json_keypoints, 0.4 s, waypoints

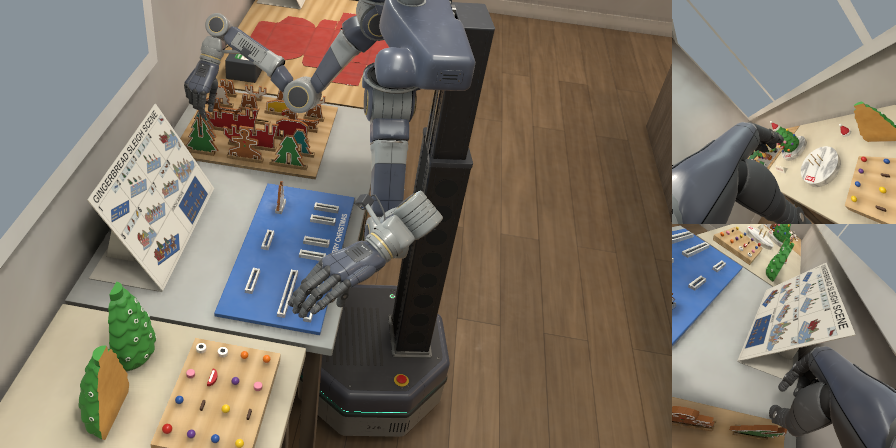R 543 -200 985, -1 1 -100, 42 91 1, 10, tips 15 29 125, 15 64 126, 6 43 74, -10 40 66, -21 39 59. L 233 697 1169, 39 27 -88, -73 -49 -48, 96, tips 15 12 123, 21 -106 124, 4 -106 125, -13 -107 122, -28 -104 102. Base. Camera 283 1578 2128, -6 -75 -66, -100 2 6
{"right": {"points": [544.5, -201.0, 1105.2, 537.0, -213.3, 985.2, 549.8, -186.0, 985.4], "thumb": [15.0, 28.7, 124.8], "index": [15.4, 64.4, 125.9], "middle": [6.4, 43.3, 74.1], "ring": [-9.7, 39.9, 65.5], "little": [-20.9, 39.0, 59.2]}, "left": {"points": [186.2, 664.4, 1274.3, 191.3, 668.7, 1141.2, 275.6, 725.7, 1196.7], "thumb": [15.1, 12.1, 123.1], "index": [21.1, -105.7, 124.2], "middle": [4.0, -106.2, 125.3], "ring": [-12.5, -106.9, 121.5], "little": [-28.1, -104.4, 102.2]}, "base": [0.0, 0.0, 0.000]}

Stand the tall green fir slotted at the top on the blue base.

{"right": {"points": [580.9, -234.7, 1087.9, 577.3, -249.8, 967.9, 583.8, -220.0, 967.9], "index": [15.3, 64.2, 125.9], "middle": [6.3, 43.4, 74.3], "ring": [-9.7, 40.1, 65.2], "little": [-20.6, 39.1, 59.3]}, "left": {"points": [186.3, 664.1, 1274.4, 191.3, 668.5, 1141.3, 275.6, 725.6, 1196.9]}}
